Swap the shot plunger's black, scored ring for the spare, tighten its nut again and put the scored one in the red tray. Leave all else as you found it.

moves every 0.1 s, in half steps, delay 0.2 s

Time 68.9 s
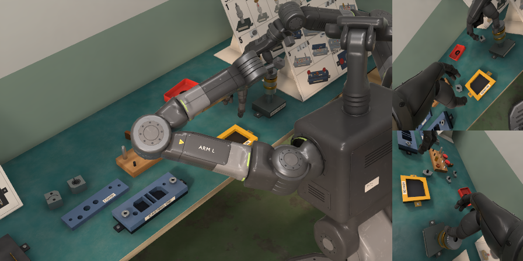C541 R537738598500600500400500499051t526513624i523579626m506580625r490540566l479539559e635710614 L516728544500600500544500410055t515488625i524418626m506418625r490460566l479461560e464698479

R535502526500482500500t487497500
R544502512500482500500t488490501
R545502497500482500500t493484502
R540502480500482500500t499482502
R532500470500484500500t504485502
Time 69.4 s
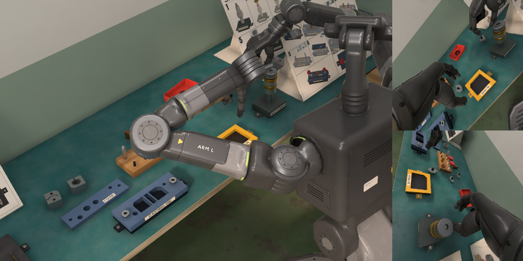C541 R541738604500600500401500484037t508527622i523579626m506580625r490540566l479539559e638713614 L516729545500600500544500410055t515488625i524418626m506418625r490460566l479461560e464698479

R518500475500490500500t508490501
Rt511496501
Rt509500500
Rt506503500
Rt504505500
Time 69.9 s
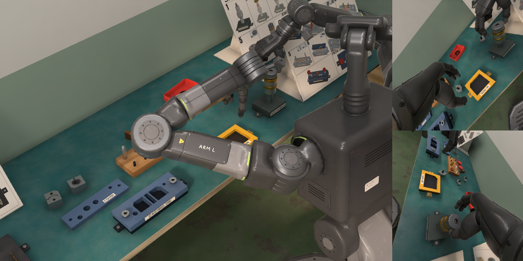C541 R546738600499600500403500474057t513507624i523579626m506580625r490540566l479539559e643715614 L517728545500600500544500410055t515488625i524418626m506418625r490460566l479461560e464698479

Rt503506500
Rt503507500
R499498494500498500500t503508500
R498498482500494500500t502509500
R494498467500488500500t502510500
R484496461500484500500t502512500e478494501
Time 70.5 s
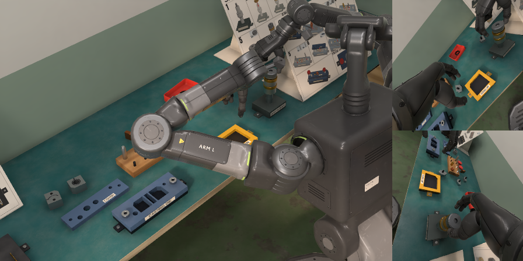C541 R547739600500600500404500474056t516508624i523579626m506580625r490540566l479539559e642715614 L517728545500600500544500410055t515488625i524418626m506418625r490460566l479461560e464698479

R473496467500482500500t502514500
R464498480500484500500t499515500
R464500495500484500500t495514499
R467500510500482500500t493508499
R477498524500482502500t491504499
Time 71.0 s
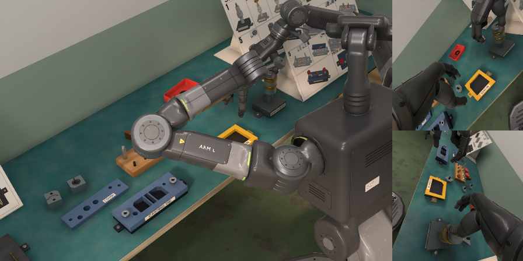C541 R542738593500600500408500461047t523517625i523579626m506580625r490540566l479539559e636714614 L516728545500600500544500410055t515488625i524418626m506418625r490460566l479461560e464698479

R494498532500482502500t492498500
R510500533500484500500t493494500
R525500527502482500500t494491501
R536500520502482500500t497487501
R543500508500484500500t500484501
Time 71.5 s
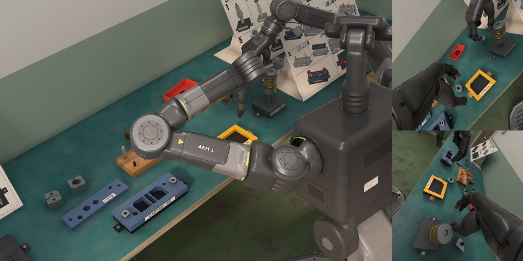C541 R538738599500600500415500448037t513528623i523579626m506580625r490540566l479539559e630716614 L516729545500600500544500410055t515488625i524418626m506418625r490460566l479461560e464698479

R544500493500484500500t504485501
R540500478500484500500t509488501
R531498466500482500500t511494501e512500499
R515498459500484498500t511500501e502498500
R498498459500484500500t507504501e490498500
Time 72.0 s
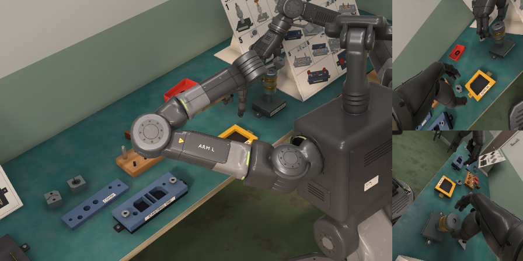C541 R547739599500600500423500436057t509507624i523579626m506580625r490540566l479539559e635718615 L516728545500600500544500410055t515488625i524418626m506418625r490460566l479461560e464698479

R485500465500484500500t504507501
R477498473500482500500t501509500
R469498485500482500500t498512500
R462500497500482500500t494512500
R451500512500484500500t493510500
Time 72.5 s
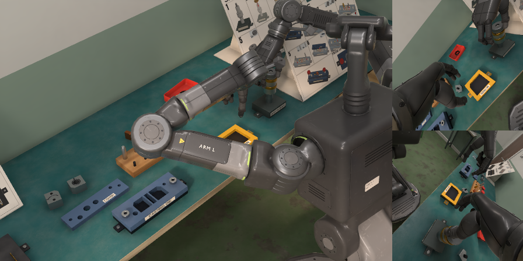C541 R546739590500600500434500425057t525507624i523579626m506580625r490540566l479539559e632717615 L517728545500600500544500410055t515488625i524418626m506418625r490460566l479461560e464698479

R449500525500482500500t490503500
R470502545500482500500t488498500
R503498553500482500500t493496500
R535496551500484502500t497496500
R553496538500484502500e530498505
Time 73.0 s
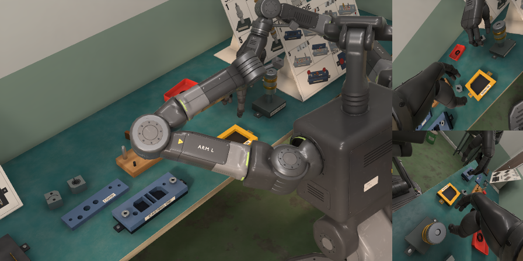C541 R536739596501600500445500416045t516519624i523579626m506580625r490540566l479539559e618717613 L516729545500600500544500410055t515488625i524418626m506418625r490460566l479461560e464698479

R564498517500484500500t501498500
R563498495502484500500
R540498488
R515498494500496500500
hold
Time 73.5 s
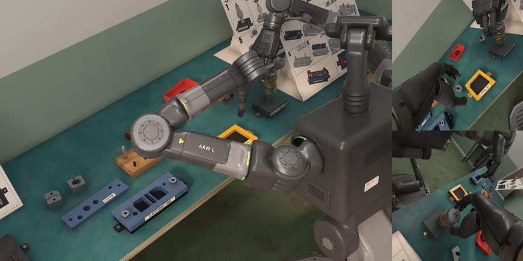C541 R549739602500600501458500409049t515515624i523579626m506580625r490540566l479539559e626718614 L516728545500600500544500410055t515488625i524418626m506418625r490460566l479461560e464698479

Rt500503500i500497500m500498500
R501498498t500505500i500495500m500496500
Ri500495500m500496500
Rt500504500i500494500m500496500
Rt500504500i500494500m500496500
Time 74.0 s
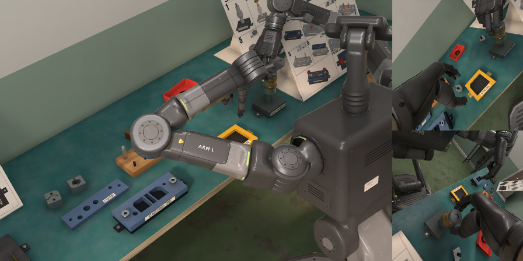C541 R550739601500600500458500409043t515518624i523576626m506577625r490540566l479539559e627718614 L516729545500600500544500410055t515488625i524418626m506418625r490460566l479461560e464698479

Ri500497500m500496500
Rt500499500i500500499m500496500
Rm500496500
Rt501509498i500493499m500497499r500500499
Rt502527493i499484497m500489496r500500497l500501498
Rt503534489i498481495m500485494l501500497
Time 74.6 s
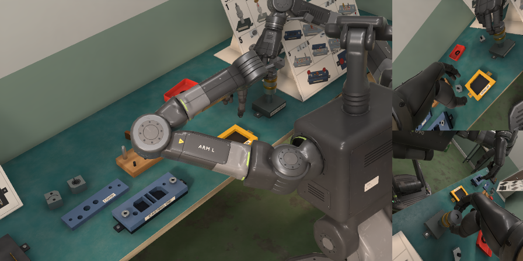C541 R550739601500600500458500409038t515519624i524573625m506572625r490540566l479539559e627718614 L516728545500600500544500410055t515488625i524418626m506418625r490460566l479461560e464698479

Rr500500497l501500497
Rt503533489i497481495m499485495r500500497l501500498
Rt504534488i497480494m499484494l500500498
Rr500500497l500500498
Rt504535487i498479494m500484494l500500498
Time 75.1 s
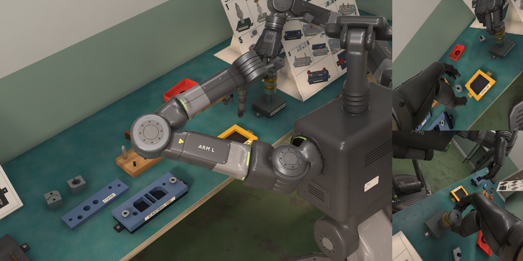C541 R550739601500600500458500409033t515523624i524571625m506570625r490540562l479539556e627718614 L516728545500600500544500410055t515488625i524418626m506418625r490460566l479461560e464698479

R502498500500522500500t505537486m500483494r500501497l500501498
R502498500500560500500i498478494r500501497l500501498
R502498500500590500500t505540484i496477493m500481493l500501498
R502498500500602500500t506542482i496476492m500480492r500501498e581486496
R502498500500604500500t506544480i496474491m500479491l500501499
R502498500500604502500m499479491r500501499
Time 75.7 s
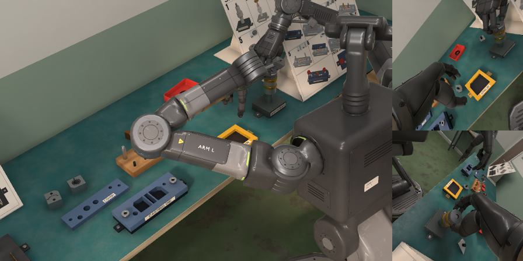C541 R550739601500600500429500429033t514523624i525571625m506570625r490541557l478540552e635718615 L516728545500600500544500410055t515488625i524418626m506418625r490460566l479461560e464698479

R501498498500604502500r500501499l500501499
R501498498500602502500t507544480
R500498498500602500500
R500498500500604500500e469456499
R500498500500606500500
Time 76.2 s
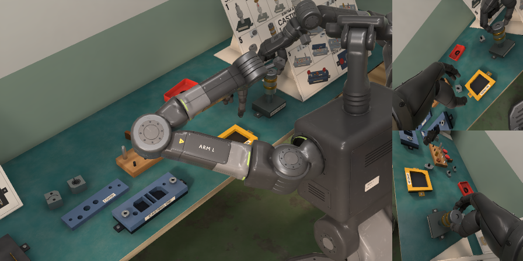C541 R550739601500600500401500512032t514523624i526570625m506570625r490542556l478542551e648712613 L516728545500600500544500410055t515488625i524418626m506418625r490460566l479461560e464698479

R500498500500606500500
R500498500502582500500
R502498500502544500500
Rt511545479
hold
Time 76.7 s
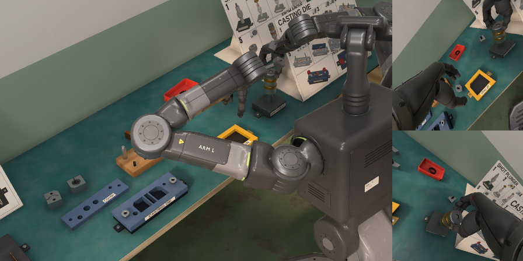C541 R550739601500600500444500583032t511523624i526570625m506570625r490543556l478542551e635702613 L516728545500600500544500410055t515488625i524418626m506418625r490460566l479461560e464698479

hold
Rt510535488i496481494m499484494
Rt503513498i498493499m500494499
Rt499500500i500501500m500501500
Rt500499500i500501500m500501500
R502498500t500499500i500502500m500502500
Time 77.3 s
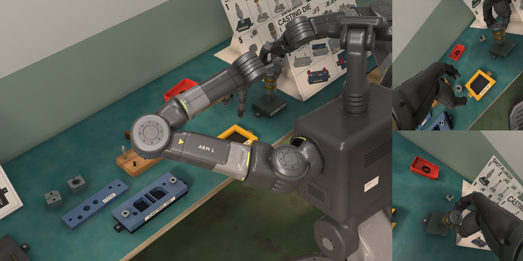C541 R550739601500600501449499586034t511522624i526570626m506571625r490543556l478542551e634702613 L516728545500600500544500410055t515488625i524418626m506418625r490460566l479461560e464698479

Rt500499500i500502500m500502500
Rt501495499i500505500m500505500r500499502l500499501
Rt503490499i499510500m500511500r500497503
Rt504490500i499509500m500511500r500498506l500499504
Rt503495501i498506500m500506500l501498505
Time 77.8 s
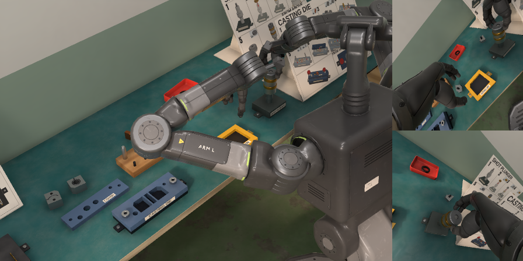C541 R550739601500600500449500586043t511517624i526575626m506576625r490542557l478541551e634702613 L516728545500600500544500410055t515488625i524418626m506418625r490460566l479461560e464698479

Rm500501500r500500503l501499506
Rt501501500m500498500r500500502
R502494500r500500502l501500503
R501466498t500501500m500499500r500500502l500500502
R503438495r500500502
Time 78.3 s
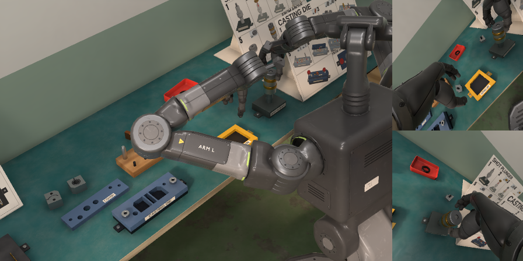C541 R550739601500600500449500586057t515510624i524583626m506583625r490540563l479539558e634702613 L516728545500600500544500410055t515488625i524418626m506418625r490460566l479461560e464698479

R512426483r500500502l500500501e501458489
R523432468e509456487
R536438452e515454486
R542446444e520448481
R543448440e524438473
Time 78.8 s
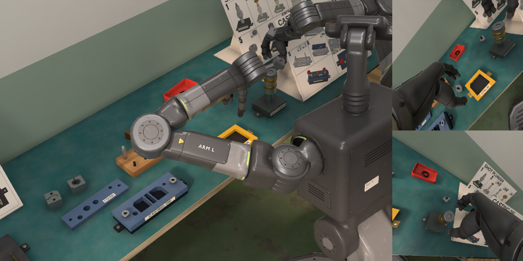C541 R552724597500600500449500586056t515511624i524583626m506582625r490540566l479539560e634694611 L516728545500600500544500410055t515488625i524418626m506418625r490460566l479461560e464698479

R539452443e525436469
R526468463e515458478
R512486483e508482490
hold
hold
